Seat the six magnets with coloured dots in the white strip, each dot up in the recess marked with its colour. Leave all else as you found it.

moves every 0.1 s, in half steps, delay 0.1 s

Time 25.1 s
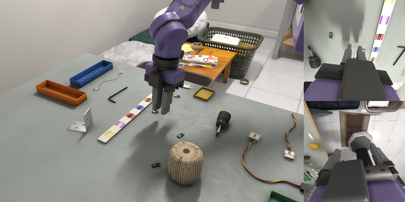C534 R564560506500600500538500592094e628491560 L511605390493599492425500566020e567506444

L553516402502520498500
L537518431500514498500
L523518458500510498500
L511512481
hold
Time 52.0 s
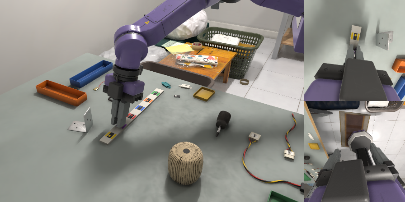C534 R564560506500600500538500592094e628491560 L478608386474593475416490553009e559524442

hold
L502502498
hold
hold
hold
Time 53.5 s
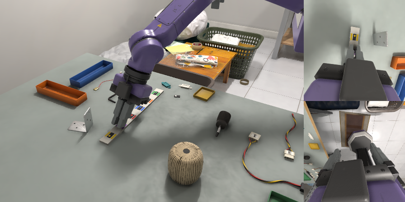C534 R564560506500600500538500592094e628491560 L479609385464589472418484555009e560522444

L502498502
L504498502
L506498502
L506498502500500498500
L504500502499496490500
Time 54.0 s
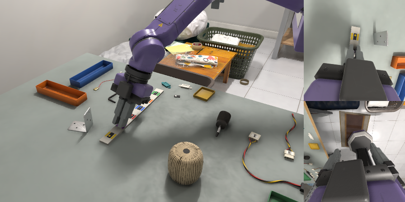C534 R564560506500600500538500592094e628491560 L479609386464589472418485555009e560522445

L502504500500494480500
L500508500506494469500
L500508498513494463500
L502508498516494469500
L504506496512496479500
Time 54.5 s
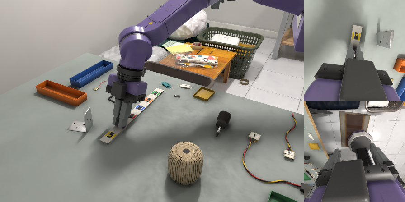C534 R564560506500600500538500592094e628491560 L480610386483595476414498551009e557528439

L502504498509498489500
hold
hold
hold
hold
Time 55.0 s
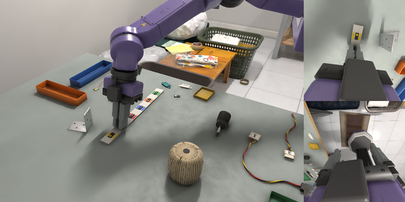C534 R564560506500600500538500592094e628491560 L480610386488597479414500550009e556530435

L500498500496500498500
L500494500490498499500
L498490500478496496500
L498488498465494495500
L498490498462494495500
L500494498465494495500
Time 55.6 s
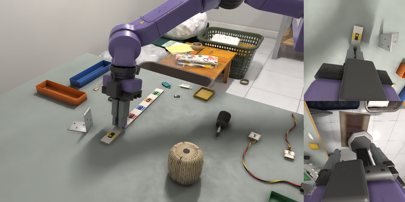C534 R564560506500600500538500592094e628491560 L480609385491594467413508548009e556531439

L500496500478496498500
hold
L500498500
hold
hold
L500504500
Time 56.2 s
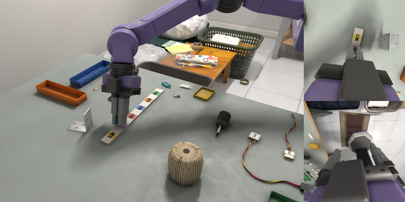C534 R564560506500600500538500592094e628491560 L480608385493589456412515544009e556536444

L500508500
hold
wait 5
L500502500
hold
hold
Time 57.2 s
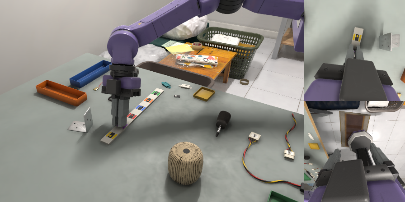C534 R564560506500600500538500592094e628491560 L480609385493589456412515544009e556536444

L500500500
L500498502
hold
L500498504
L498498504
L498498504
hold
L500500502
hold
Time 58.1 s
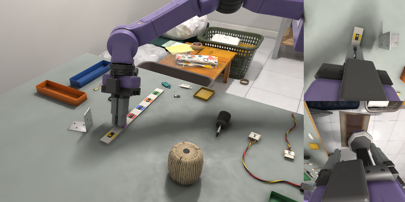C534 R564560506500600500538500592094e628491560 L479609386493589456412515544009e556536444

hold
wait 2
L500500500504502500500
L500502500508504501500
L500502500514504505500
L500502500519504507500
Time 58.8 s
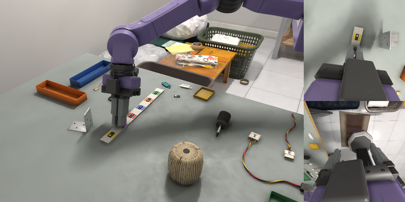C534 R564560506500600500538500592094e628491560 L479609386492591459412513546009e556535443

L500504500523504506500
L500504500522504504500
L498504500522504504500
L498502500520504502500
L500502500518502501500
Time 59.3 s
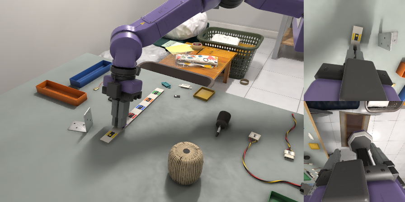C534 R564560506500600500538500592094e628491560 L479610386487596473413503550009e556530438

L500502500514502499500
L500500500
hold
hold
hold
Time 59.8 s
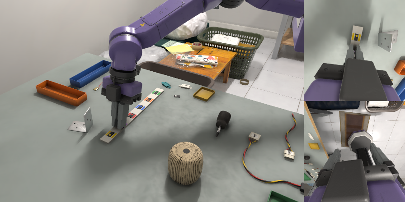C534 R564560506500600500538500592094e628491560 L479610386488597479414500551009e556530434

L500500500500500500511
hold
hold
hold
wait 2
L500486500500500500525
